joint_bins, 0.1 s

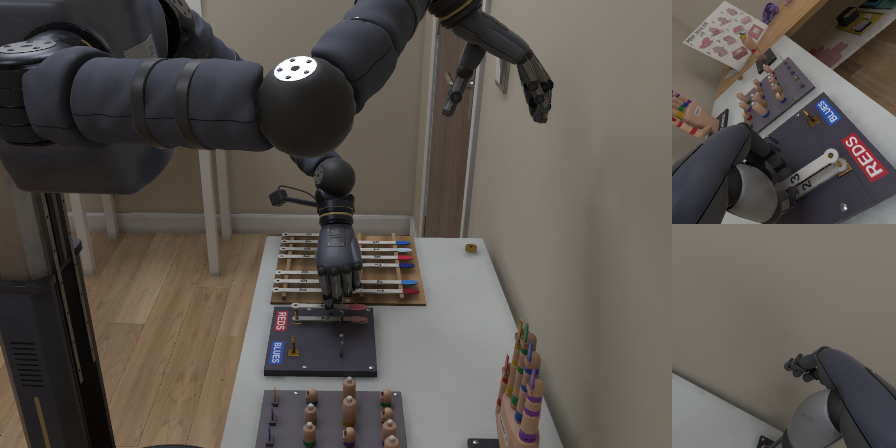R joints 93 21 -70 90 -122 95 -119, 608 -50 425, 0 0 -100, 100 0 0, 96, tips 15 -12 123, 21 106 124, 4 106 125, -13 107 122, -28 104 102. L joints 35 40 -70 108 66 -46 -33, 382 36 44, 4 -9 -100, -7 99 -9, 2, tips 15 -34 124, 16 -58 126, 7 -44 72, -10 -40 64, -21 -40 57. Torso joints 771. Camera 449 -951 699, -5 89 -45, 100 6 0

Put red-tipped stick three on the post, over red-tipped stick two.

128 128 128 128 128 128 128 255 128 128 128 128 128 128 128 128 128 128 128 128 128 128 128 128 128 128 127 128 129 127 1 128 128 128 128 128 128 128 128 128 128 128 128 128 128 128 128
